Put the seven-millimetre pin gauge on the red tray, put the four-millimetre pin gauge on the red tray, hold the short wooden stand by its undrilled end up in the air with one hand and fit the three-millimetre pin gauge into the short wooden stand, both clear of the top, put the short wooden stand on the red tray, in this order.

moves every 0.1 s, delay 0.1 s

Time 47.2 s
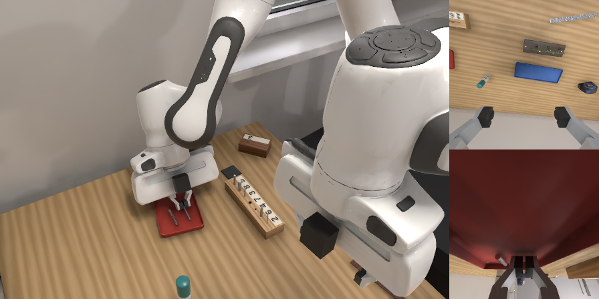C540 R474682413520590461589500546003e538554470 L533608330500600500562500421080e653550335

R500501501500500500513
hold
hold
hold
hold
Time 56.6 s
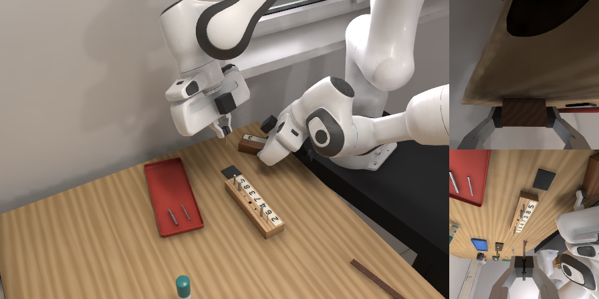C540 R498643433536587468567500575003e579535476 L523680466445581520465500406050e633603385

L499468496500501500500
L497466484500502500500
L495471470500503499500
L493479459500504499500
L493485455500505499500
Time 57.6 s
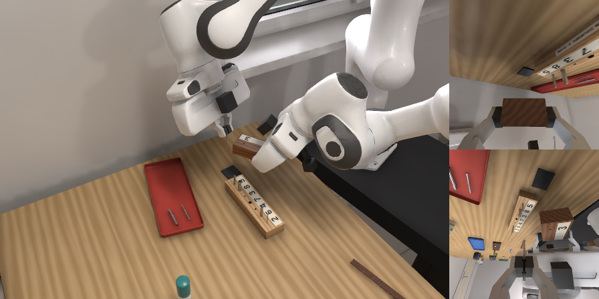C540 R499642433538587469562500578003e579535476 L519659436448581527454500411050e632578363

R512495499500488499500 L498497485
R514501496500492500500 L499499493
R515506493500496500500
R510506495
R504504498
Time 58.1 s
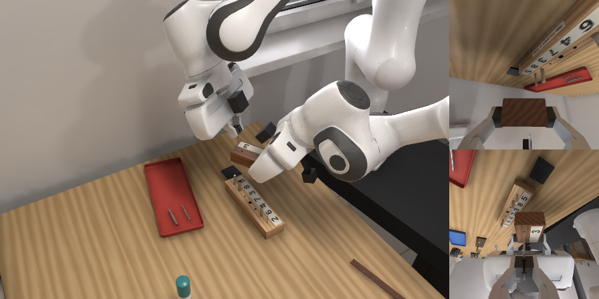C540 R506641432543587476548500588003e582535476 L518657428448581528452500412050e632576357

L500500500
R500501500
hold
hold
R501505500
R502509499
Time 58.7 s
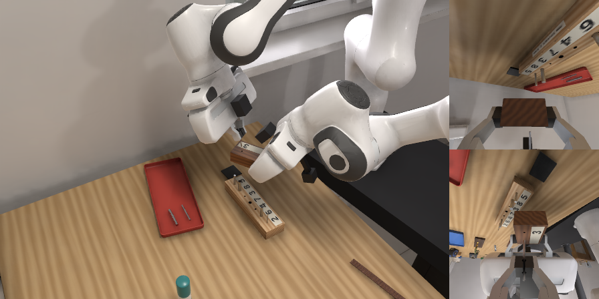C540 R507643431543587476548500588003e582535476 L518657428448581528452500412050e632576357

R502509499
R501505500
R500503500
hold
R500501500
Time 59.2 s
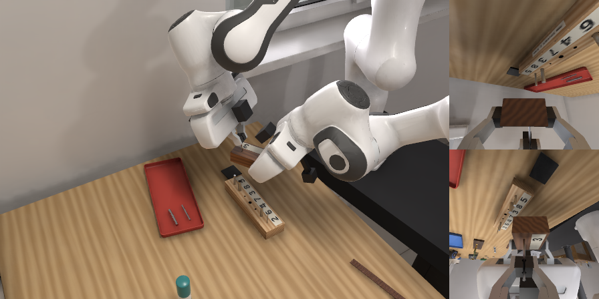C540 R507646431543587476548500588003e580535476 L518657428448581528452500412050e632576357

hold
R499501501501500502500
R499501501502500504500
R501500499503500506500
R502500499505500509500
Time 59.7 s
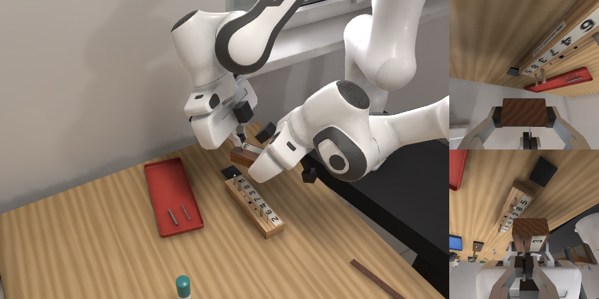C540 R507647431538590479548500588003e583535476 L517657428448581528452500412050e632576357

R503501499506500510500
R502501499505500509500
R501501499
hold
hold
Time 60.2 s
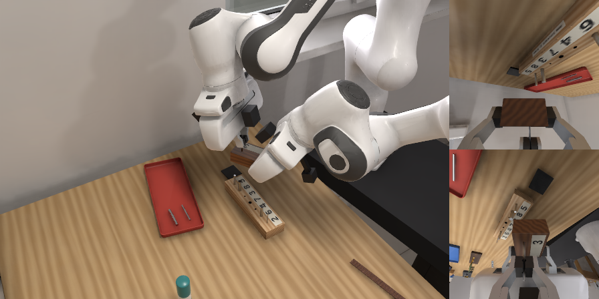C540 R508647431527595485548500588003e589534476 L518657428448581528452500412050e632576357

R500502500
R500505500
R500508500
R500509500
R501508500
R500506500
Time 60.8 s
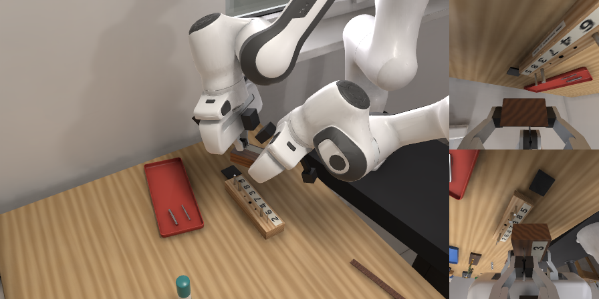C540 R508650431528595485548500588003e586534475 L518657428448581528452500412050e632576357

hold
hold
L500499500
hold
R501501500500500500540
R501501500500500500540
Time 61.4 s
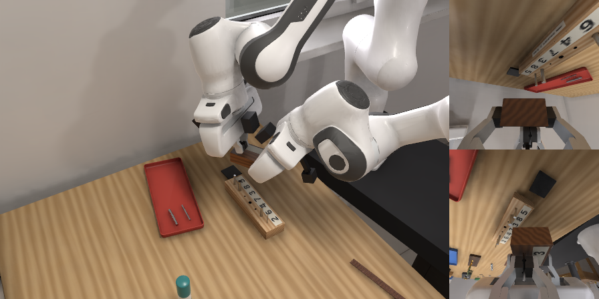C540 R508651431527595485548500588003e585534475 L518657428449581528452500412050e632576357

R500501500500500500540
R500500500500500500540
R500500500500500500540
R500500500500500500537
hold
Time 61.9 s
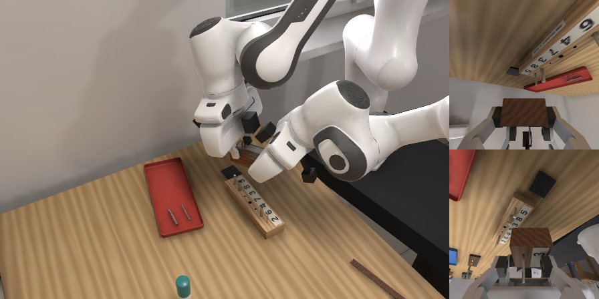C540 R508652431527595485548500588043e585534475 L517657428448581528452500412050e632576357

hold
hold
hold
hold
hold
hold
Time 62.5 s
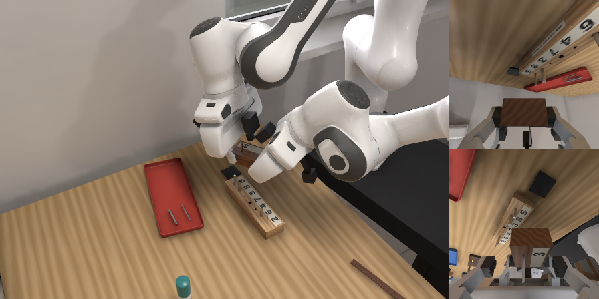C540 R508652431527595485548500588074e585534475 L517657428448581528452500412050e632576357

R499500503
R498502505
R496507507499500499500
R496511508
R497511506
R500508502
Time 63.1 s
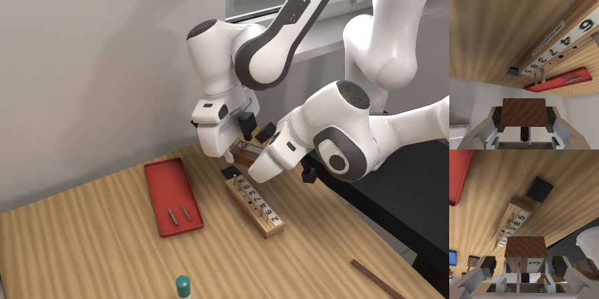C540 R507655434528594484548501588074e581535475 L517657428448581528452500412050e632576357

hold
R500501500
R500500500500499500500
R500500500500499500460
R500500500500500500460
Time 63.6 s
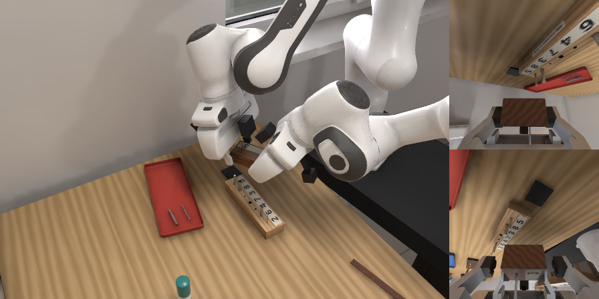C540 R507656434529594484548501588074e581535475 L517657428448581528452500412050e632576357

R500500500500500500460
R500500500
hold
R500500500500501500460
R500500500500501500490
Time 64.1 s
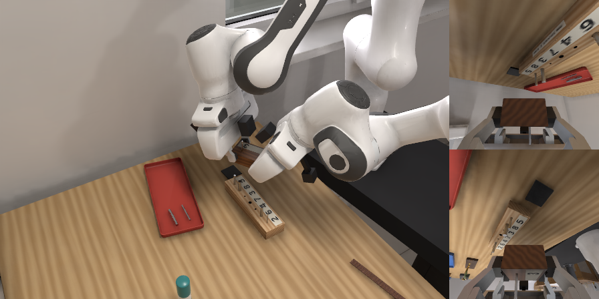C540 R507656434529594484547501588050e581535475 L518657428448581528452500412050e632576357

R500500500500500500490
R500500500500500500490
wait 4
L500500500500500500518
hold
hold
hold
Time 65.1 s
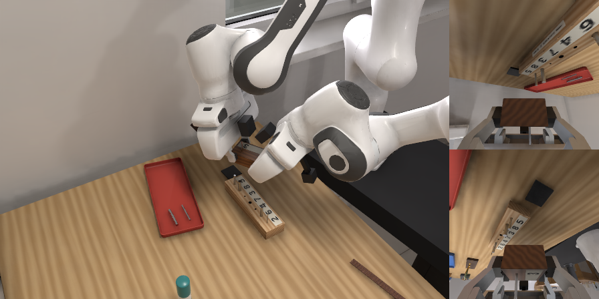C540 R507657434529594484548501588050e581535475 L517657428449581528452500413050e631576357

hold
hold
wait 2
R494499503 L504498497
R487500505500502500500 L510496494
R477501505500507499500 L519491489
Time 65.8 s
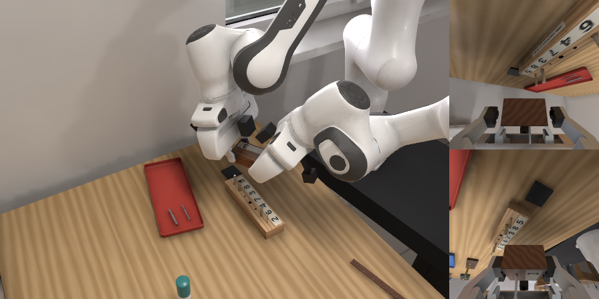C540 R506656434528595484548501588050e580535475 L518657428448581528452500412068e632575357

R469503503500512500500 L528488485
R465503501500516500500 L534481480
R464504499500518500500 L537478479
R464504499500519501500 L535478481
R464504499500519501500 L530482485
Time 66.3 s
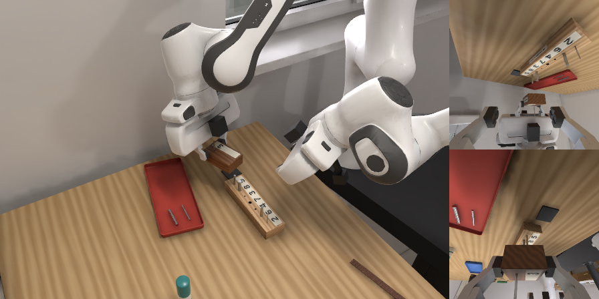C540 R490658435525594478567499574050e567537475 L534648419448580529452500412068e643559351

R464504499500519501500 L522487489
R464505498500519501500 L513492493
R464507499500519501500e476510504 L505497497
R466510499500517501500e475512504 L501499499
R474521499499513500500
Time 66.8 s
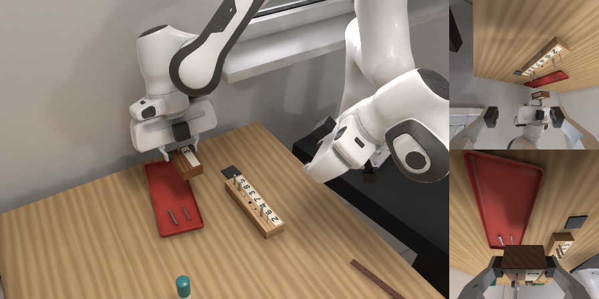C540 R468661435514595471591499543050e552544476 L544642414448581528452500412068e653550348

R483530498499509500500
R492529499500505501500
R498519500
R501508499
L500500500
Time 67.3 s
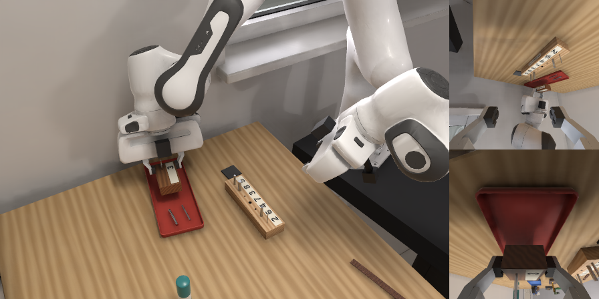C540 R462673434511595469595500532050e543549475 L544642414448581528452500412068e652550348

R500500500
hold
R500501500
R500506500
R500510500
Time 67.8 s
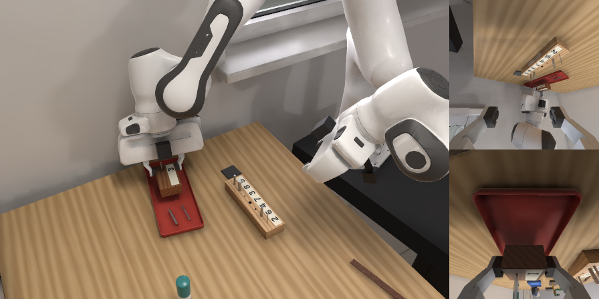C540 R462674434510595469595500532050e542550475 L544642414448581528452500412068e652550348

R501513500499500500500
R501512500
R500509500
R500505500
hold
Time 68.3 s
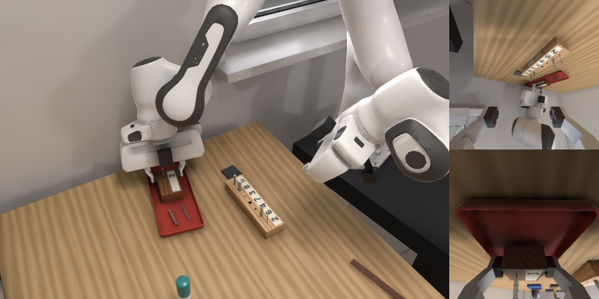C540 R462680434510594469595500532050e539552475 L544642414448581528452500412068e652550348

R500502500
hold
hold
R500500500
hold
hold
hold
R500500500500500500513
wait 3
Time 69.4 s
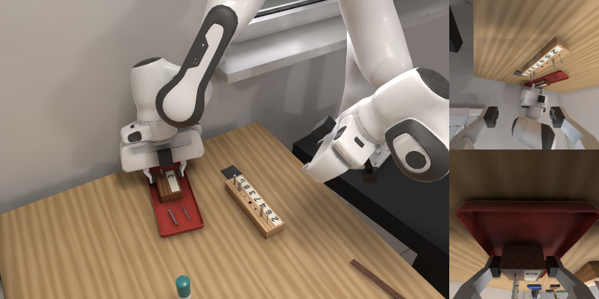C540 R462679434510594469595500532063e539552475 L544642414448581528452500412068e652550348

R500498500
R500494500
R500485500
R500472500
R500462500
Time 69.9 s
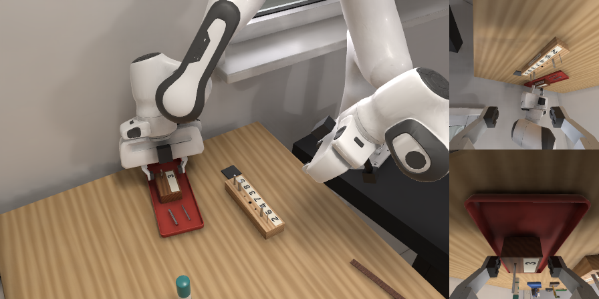C540 R462673434510594469595500532063e543549475 L544642414449581528452500412068e652550348

R500458500
R500463500500500499500
R500474500
R500486500
R500495500
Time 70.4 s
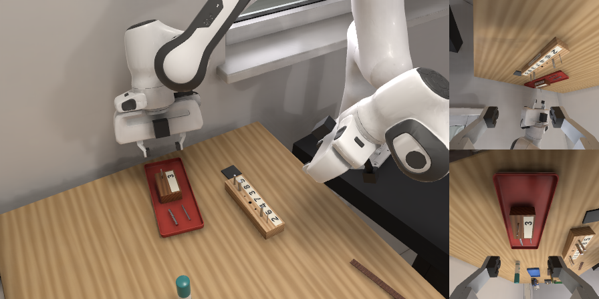C540 R462657434510594469595500532063e552544476 L544642414448581528452500412068e652550348

hold
hold
hold
hold
hold
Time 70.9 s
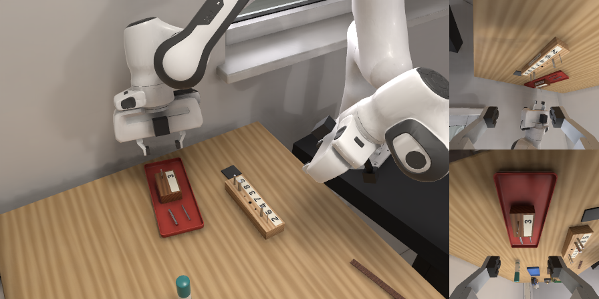C540 R462656434510594469595500532063e552543476 L544642414448581528452500412068e652550348

hold
hold
hold
hold
hold
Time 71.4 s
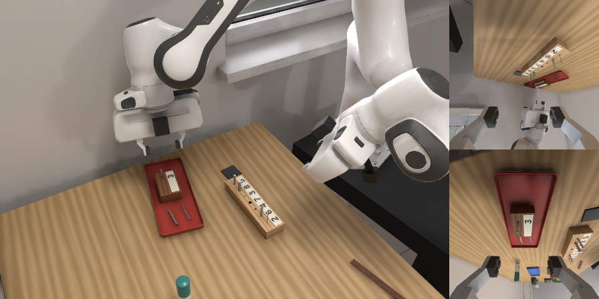C540 R462656434511594469595500532063e552543476 L544642414448581528452500412068e652550348

hold
hold
hold
